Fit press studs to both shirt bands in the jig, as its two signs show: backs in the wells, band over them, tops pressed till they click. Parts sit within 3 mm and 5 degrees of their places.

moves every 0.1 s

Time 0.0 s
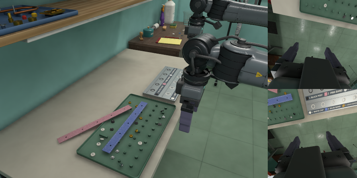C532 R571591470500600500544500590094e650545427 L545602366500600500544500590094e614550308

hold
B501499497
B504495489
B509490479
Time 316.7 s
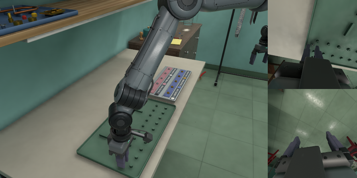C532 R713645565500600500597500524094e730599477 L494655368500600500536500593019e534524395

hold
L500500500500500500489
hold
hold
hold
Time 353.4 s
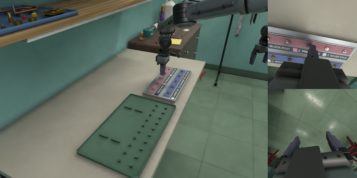C532 R713645565500600500597500524094e730600477 L549651537500600500543500590000e559548473

L515501530
L509500521
L504500512
L502499507
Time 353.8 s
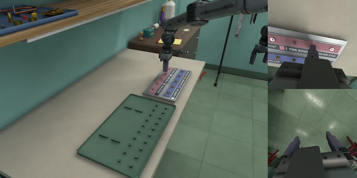C532 R713645565500600500597500524094e730600477 L554651547500600500543500590000e575550485

L501500503
hold
hold
hold
L500503499
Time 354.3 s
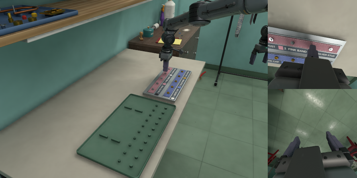C532 R713645565500600500597500524094e730600477 L554651548500600500543500590000e577550486

L501507499
L502509499
L501508500
L500507500
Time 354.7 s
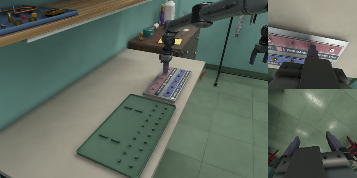C532 R713645565500600500597500524094e730600477 L554654548500600500543500590000e582552488

L500509499
L501512498
L501515497
L502518496
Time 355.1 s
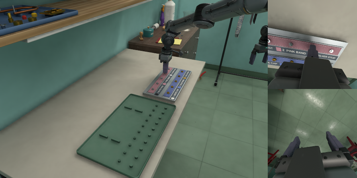C532 R712645565500600500597500524094e730599477 L554654548501600499543500590000e585553489

L502520496
L502521496
hold
hold
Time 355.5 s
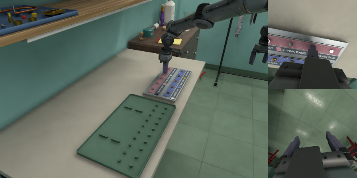C532 R712646565500600500597500524094e730599477 L554654548501600499543501590000e585553489

L503517496
L503513496
L502509496
L502505496
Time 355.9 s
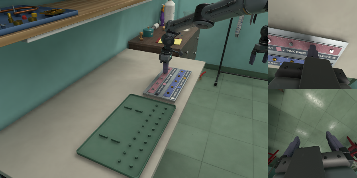C532 R712645566500600500597500524094e730600477 L554654548500600499543501590000e584553489

L502499496e483497493
L501492497e474493490
L499489499
L499490502
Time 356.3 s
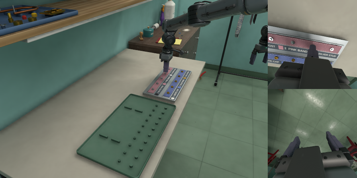C532 R713645565500600500597500524094e730599477 L554651547500600500543500590000e575550485

hold
hold
hold
L500500499
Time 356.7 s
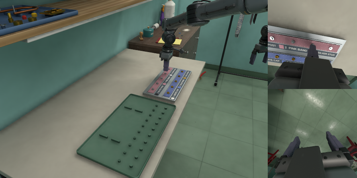C532 R713645565500600500597500524094e730599477 L554650548500600500543500590000e575550485

hold
hold
L500493499500500500510
L500485497501500502530
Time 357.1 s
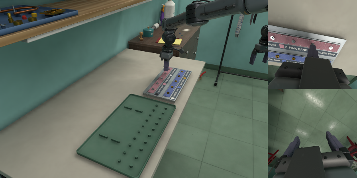C532 R713645565500600500597500524094e730599477 L555649547500600500543500590000e572549483

L498479494502500505500
L498475492504500508500e464496472
L499471491505500510540
L499467489506500511540
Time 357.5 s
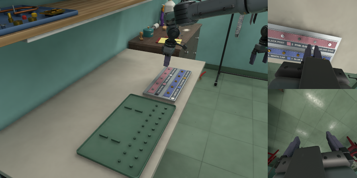C532 R713645565500600500597500524094e730599477 L554638544488599505543501590021e557546472

L500466489506501511540
L500474491504501509532
L501483494503500506521
L501490497502500503500
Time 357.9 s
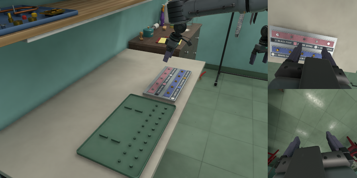C532 R713645565500600500597500524094e730599477 L554626540474596512544500590070e550542465

L500495498
hold
hold
hold
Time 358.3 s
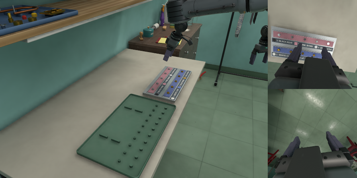C532 R713645565500600500597500524094e730599477 L554625539474596513544500590070e549542464

L500500500
hold
hold
hold
